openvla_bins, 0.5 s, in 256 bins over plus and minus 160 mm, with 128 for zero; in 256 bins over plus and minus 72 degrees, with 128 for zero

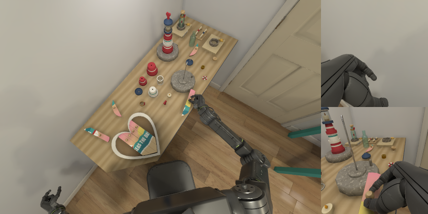R 196 -54 922, -58 -14 80, 55 -79 27, 5, tips 13 25 105, 14 50 106, 5 37 56, -8 35 50, -18 34 45. L -550 430 745, -22 -46 86, 95 -30 8, 24, tips 12 -14 105, 12 -64 105, 5 -37 62, -8 -34 56, -18 -33 50. Base. Camera 1792, -3 -35 -94

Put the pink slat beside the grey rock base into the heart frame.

39 148 108 127 111 82 0 128 129 128 129 126 128 128 128 127 128 129 126 128 128 128 128 128 128 128 128 128 74 128 128 128 128 128 128 128 128 128 128 128 128 128 128 128 128 128 128
